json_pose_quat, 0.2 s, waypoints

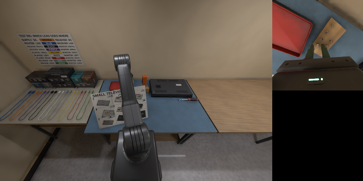R 750 94 43, 0 0 -100, 53 -85 0, 25. Base. Head 0 45. Camera -85 1 757, 71 0 -71, 0 -100 0
{"arm": {"position": [0.750, 0.094, 0.043], "rotation": [0.000, 0.962, 0.275, -0.002], "gripper": 0.025}, "base": [0.000, 0.000, 0.000], "head": [0.001, 0.785]}

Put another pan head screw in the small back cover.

{"arm": {"position": [0.750, 0.094, 0.031], "rotation": [0.001, 0.962, 0.274, -0.001]}}
